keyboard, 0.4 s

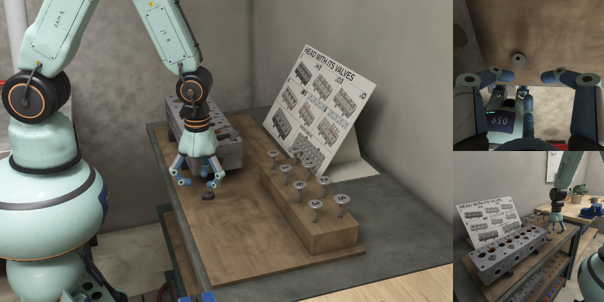R -85 609 1025, -1 100 0, -20 0 -98, 46, tips 0 -33 135, 26 15 133, -26 15 133. Base. Camera 681, -2 45 89, 100 4 0

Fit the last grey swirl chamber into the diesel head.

> q43 x1 thumb 0 1 -1 index 1 0 0 middle -1 1 1
